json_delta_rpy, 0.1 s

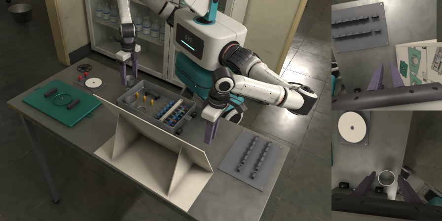R 372 -153 880, 0 0 -100, -91 -41 0, 74. L 340 420 961, 0 0 -100, 91 40 0, 23. Base. Camera 893 914 1714, -43 -61 -66, -84 54 5

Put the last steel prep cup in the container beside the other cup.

{"right": {"grip": 0.27}}
